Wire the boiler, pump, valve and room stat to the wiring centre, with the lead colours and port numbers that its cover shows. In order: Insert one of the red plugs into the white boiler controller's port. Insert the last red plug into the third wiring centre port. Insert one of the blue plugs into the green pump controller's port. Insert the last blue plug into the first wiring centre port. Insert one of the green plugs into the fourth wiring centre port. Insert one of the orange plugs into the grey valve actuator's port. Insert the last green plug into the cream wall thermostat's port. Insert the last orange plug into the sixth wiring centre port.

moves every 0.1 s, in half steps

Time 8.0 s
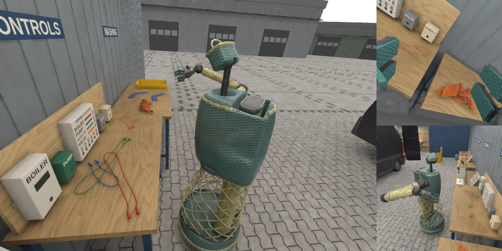C528 R469585654409533474466477591112e639610667

B502500578
B502500576
B502500572
B502500568
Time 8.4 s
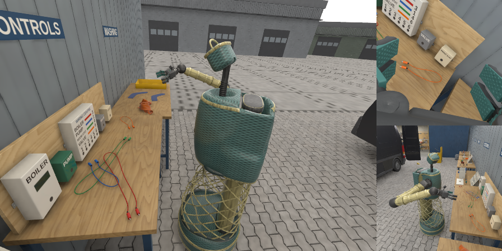C528 R435585627417533454446477581112e597610679

R502498499 B502500564
B501500560
B501500555
R503498498 B501500550
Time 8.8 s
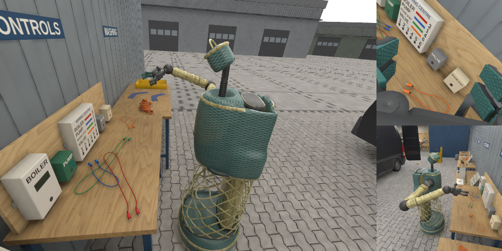C528 R415585605425533442434477572112e562610682

B501500544
B501500539
B501500533
R501500502 B501500526
